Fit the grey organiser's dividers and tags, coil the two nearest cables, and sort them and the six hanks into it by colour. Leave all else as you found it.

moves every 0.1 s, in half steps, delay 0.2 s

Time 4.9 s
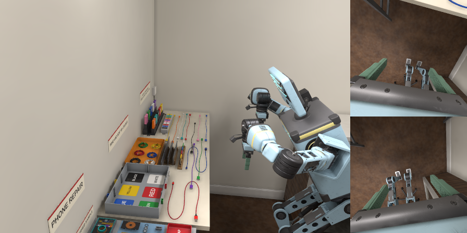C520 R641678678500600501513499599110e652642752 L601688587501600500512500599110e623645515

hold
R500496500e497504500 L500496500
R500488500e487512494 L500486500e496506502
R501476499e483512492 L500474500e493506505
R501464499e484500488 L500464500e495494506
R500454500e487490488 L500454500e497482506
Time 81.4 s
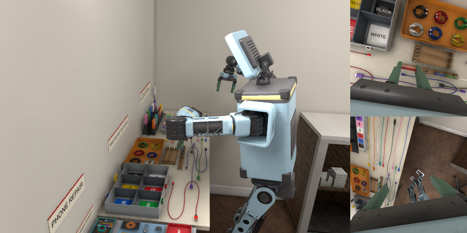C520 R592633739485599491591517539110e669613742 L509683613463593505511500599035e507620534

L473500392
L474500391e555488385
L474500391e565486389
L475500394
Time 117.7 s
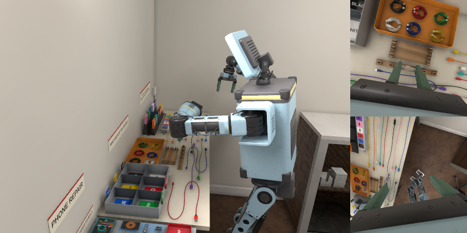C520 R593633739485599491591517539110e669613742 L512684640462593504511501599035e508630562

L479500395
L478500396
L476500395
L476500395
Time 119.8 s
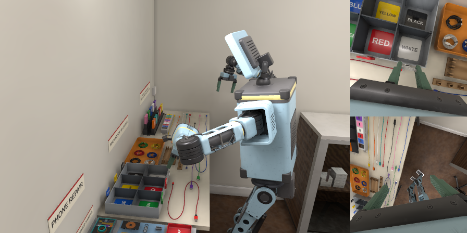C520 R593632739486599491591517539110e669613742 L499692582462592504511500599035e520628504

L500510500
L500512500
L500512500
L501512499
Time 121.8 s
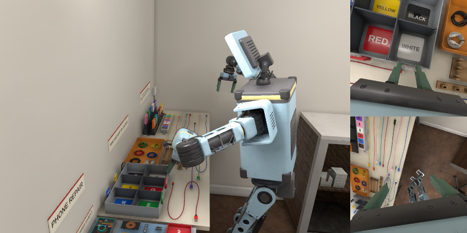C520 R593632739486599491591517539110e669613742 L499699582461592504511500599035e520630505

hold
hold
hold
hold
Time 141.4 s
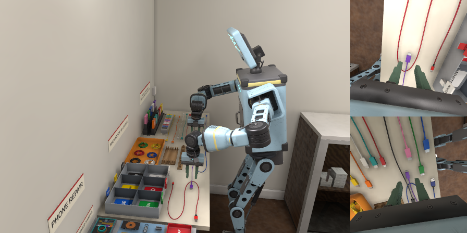C520 R541699695500600500599500483033e561644769 L529700569500600500401500512033e595622537

hold
R502528504500496500491 L501528499500498500494
R500556508500494500487 L503554494500498500491
R500562508500494500500 L503562494
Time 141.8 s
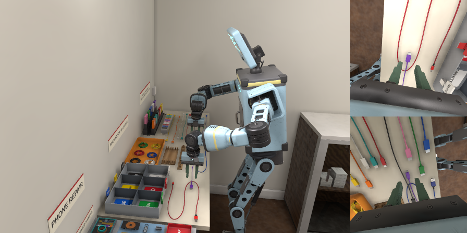C520 R541701695500600500599500484027e561644769 L529702569500600500401500512033e594623537

R500550506 L501550496
R500542503 L501542499
R501536501 L500534500
R500520500 L500520500
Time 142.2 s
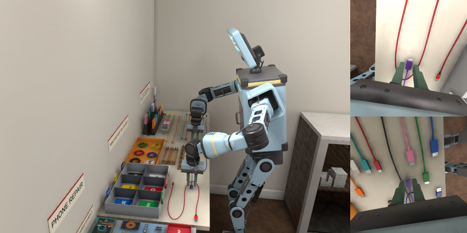C520 R541713697500600500599500487020e564650769 L529713568500600500401500511024e592626538

hold
L499504499
hold
R500510500500500497480 L499504499500500500476
hold
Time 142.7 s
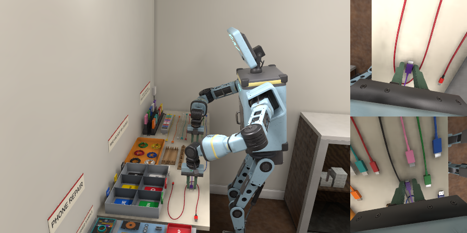C520 R541714697499600500599501487020e564650769 L529715569500600500401500511024e592627538

hold
hold
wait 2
R506484500500498497500 L499478499
R507458498 L499450499
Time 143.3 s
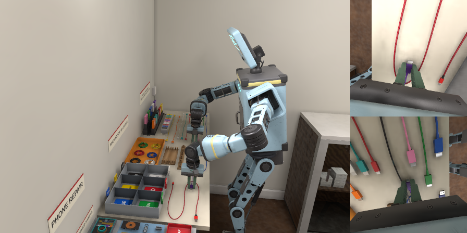C520 R540714697499600500599501486011e564650769 L529715569500600500401500511015e592627538

R501438499 L497432500
R503440500501500499500 L500438500
R501464501 L501464501500500500500
R500488500
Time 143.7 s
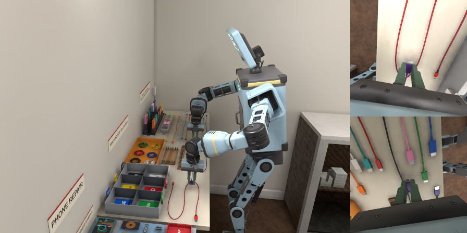C520 R541705697500600500599500487011e562645770 L529705568500600500401500511015e595623537

hold
L500500500
hold
hold
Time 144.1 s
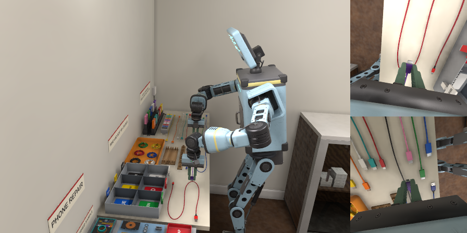C520 R541702697501600500599499487011e562645770 L529702568500600500401500511015e595623537

hold
R502500545499500501500 L500502545
R503500592500500503500 L499500591e460512515
R505500614 L499498615e445514523
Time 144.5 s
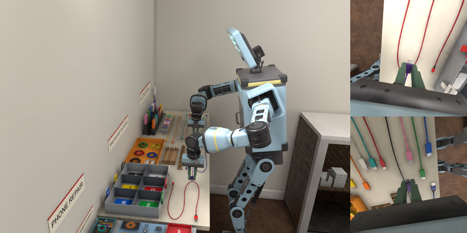C520 R541702700500600500599500488011e563644773 L529702571500600501401500511015e594623537

R504500612 L497498613
R503500607 L499500609
R504502609 L500502608500502500500
R504500609500502500500 L500500610
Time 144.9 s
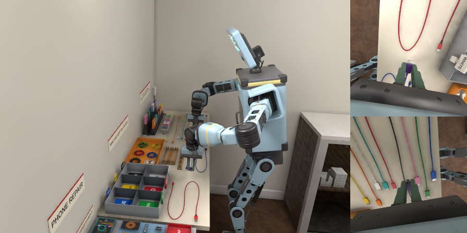C520 R543702724499600500599501487011e574641793 L529702596500600500401500511015e582627543

R504500612 L499500612
R506500610 L499500612
R504500609501500499500 L499500609
R504500609e566468546 L499500609e436520571
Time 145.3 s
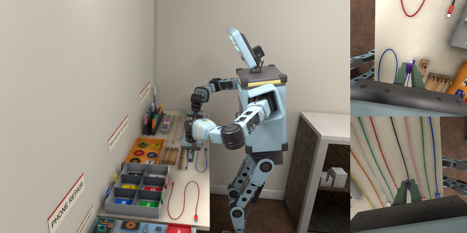C520 R544701747499600500599501486011e589636808 L529702620500600500401500512015e567634554

R504500609 L499500609
R503498610 L499500612
R506500610 L500502610501502499500
R504500612 L500500610
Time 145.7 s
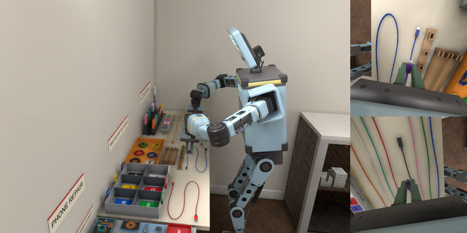C520 R545701770500600500599500487011e603630817 L529702643500600500401500512015e554639571

R504500609500502500500 L500498610
R504500609 L500500610
R506498610 L499500609
R506498610503500500500 L499500609
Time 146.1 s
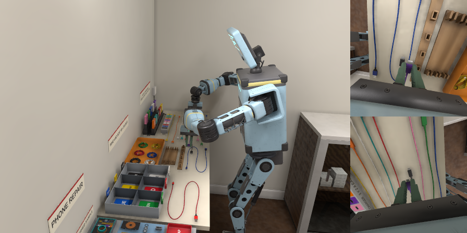C520 R546701794500600499599500486011e615626822 L529702667500600500401500513015e545642592

R504500609 L500500608
R504510598 L500508599
R503520583 L499520585
R503534551 L500534551501502501500
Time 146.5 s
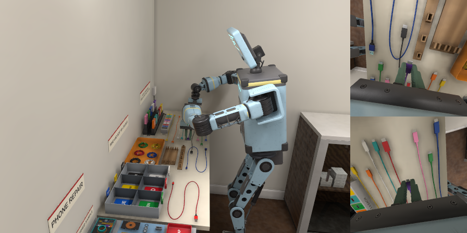C520 R547702817500600500599500486011e620625823 L529702690501600500401501513015e542644614

R501542520 L500544518
R500546500 L500546500
R500542497500500500510e484508497 L501544499500500500510
R501528499500500500509 L500528500500500500509
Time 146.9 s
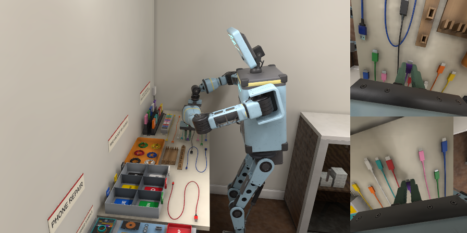C520 R547710823500600500599500486011e619627822 L529711697500600501401500514015e544648621

L500510500500500500500
R500500500 L499498499
hold
hold
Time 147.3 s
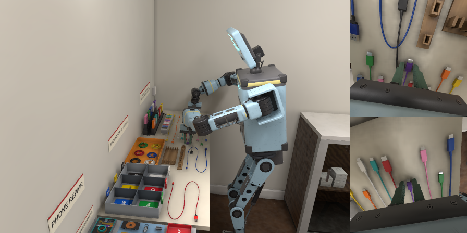C520 R547713823500600500599500486020e617627822 L529714697500600500401500514024e544649622

hold
R500464500 L500464500
R500428497499502499500 L501430499
R498412485500508500500 L504414493500508503500
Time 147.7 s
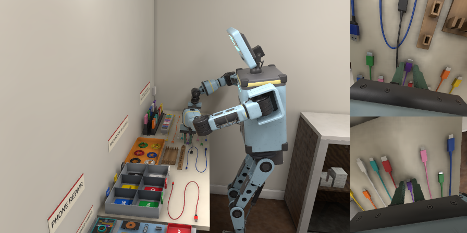C520 R547711823500600500599500486020e618627822 L529712697500600500401500514024e544648621

R495426463500514500500 L509428481499520504500
R488448433499524501500 L510450466497536506500
R484472407499534501500 L514472451496548507503
R482484395500538503500 L518484444495554509500
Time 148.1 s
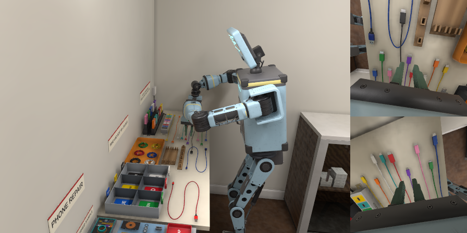C520 R546695816499600500597501475020e621623823 L530696693497600500404497528024e541640616

R482484392499538504503 L517484442492556509500
R482484392499538504500 L518486444488556508500
R482484395499538504500e453506487 L518484444485556508500
R482484395497538503500 L518486444483556507500
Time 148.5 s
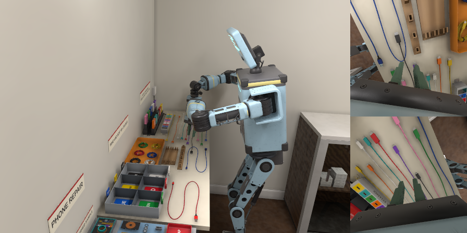C520 R542692793497600500586503449023e614625822 L534693680489599498424493564027e540635605

R480484393497538503500 L517484442483554504503
R482484392497538503500 L518484444480554501500
R482484392496540504500 L520484442476554500500
R482484395496540504500 L518484444476552497500
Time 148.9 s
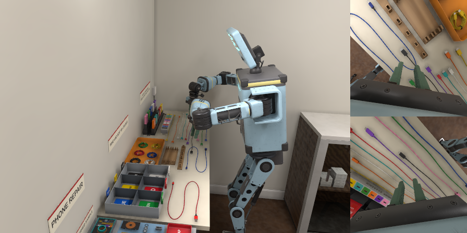C520 R538688770495600501569504428023e601627817 L538690668483598491457501590030e540629597

R482484395496538504500e428510457 L518484444476552494503
R482484392496538504500e427508450 L518484444475554491500
R483484393494538503503e428510443 L518486444473552489500
R482484395494538503500e429510436 L518484444472550486500
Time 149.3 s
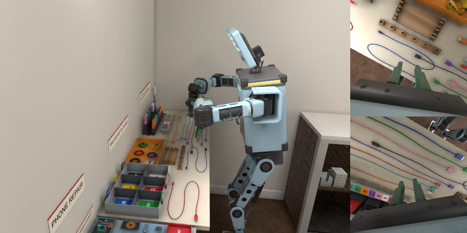C520 R534685747491600500545504411023e586630808 L542686656480596481496518598033e541623591

R482486395494538503500 L518486444472550483500
R483484393494538503500 L518484444473552479500e507456480
R483484393494538503500 L520484442473550476503e508444483
R482482395496538504500 L520482442475548474500e510456480
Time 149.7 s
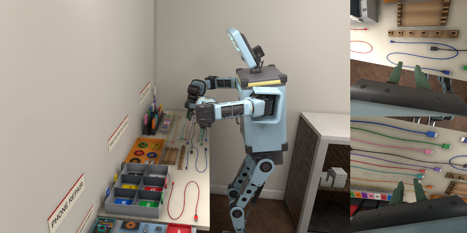C520 R530681724489599499519501402026e571632793 L546683644482593469536535587033e542616586

R483484393494538503500 L521486444476548470504e510472477
R483484393494538503500 L518484444477548466500e512460478
R482484395493538505500 L518484444480546463500e514460478
R483482396493538505500 L518482444481546461500
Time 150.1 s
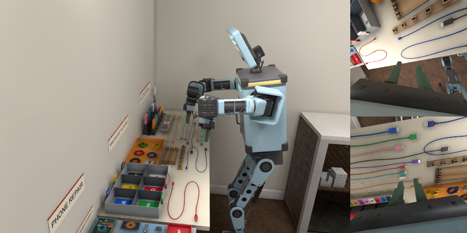C520 R526678702487599500490498400026e559633774 L550680631489590458571537560038e545607582

R486486402493534502500 L518486447482542460500
R491490438496522502500 L511490467489526474500
R495496479
R499500501
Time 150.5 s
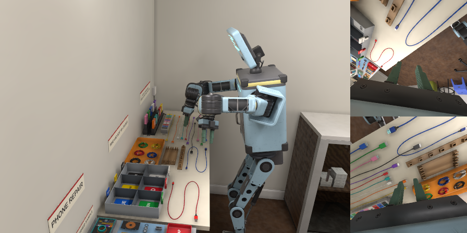C520 R523675682485599499467494406026e554632756 L554677621498587450592521534038e548603576

L500500503500500500500
hold
hold
hold
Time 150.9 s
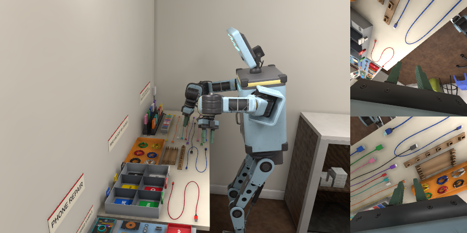C520 R523675682484599499467494406026e554632756 L554676621498587450592521533038e548604576

hold
B500501500
B500503499
B500505499
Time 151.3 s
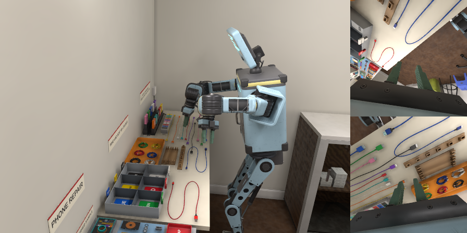C520 R523675682484599499467494406026e554632755 L554676621498587450592521533038e548604576

B499508498
B499511498
B499514497
B499516497
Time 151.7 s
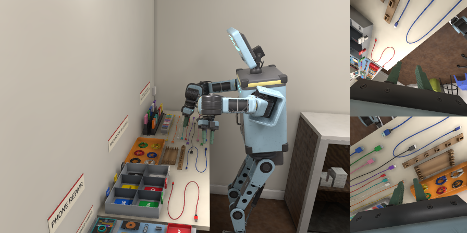C520 R523675680484599499467494406026e554633753 L553676618498587450592521532038e547604573

B499519496
B498521495
B498524495
B498526495
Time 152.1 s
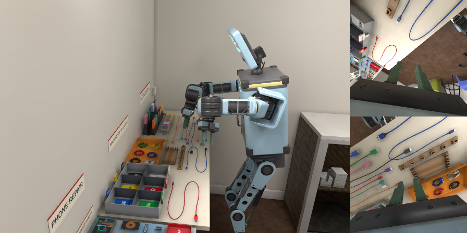C520 R522675673484599499465494406026e554632746 L552676611497587450593521531038e546604566

B498528494
B498529494
B498531493
B498533493
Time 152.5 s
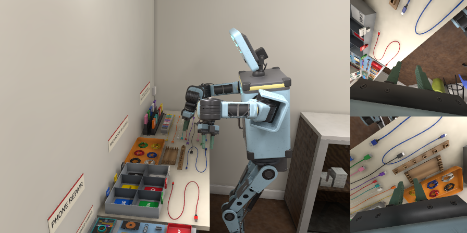C520 R522675663484599500464494407026e555632735 L551676600497587450593521530038e543604556

B498535492
B497537492
B497538492
B497538492
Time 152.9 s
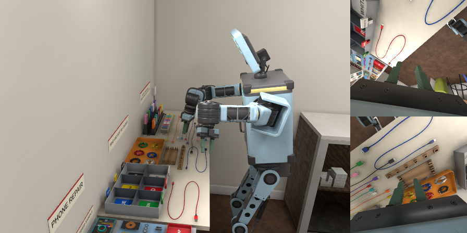C520 R521675651484599500462494408026e556632722 L548676587495587450594521528038e540604543

B498539492
B498540492
B497540492
B497540492
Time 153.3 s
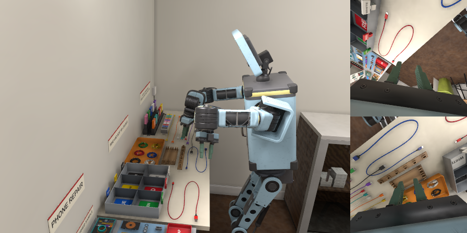C520 R519675636484599500460494409026e556632707 L545676573494587450594521525038e536604528

B497540491
B497540491
B497540492
B498539492
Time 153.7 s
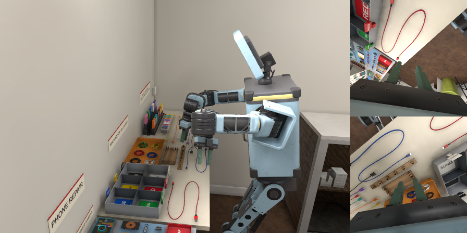C520 R518675622484599501457494410026e556632691 L542676557493587450595521523038e531604513

B498538492
B497537492
B497536492
B498535492
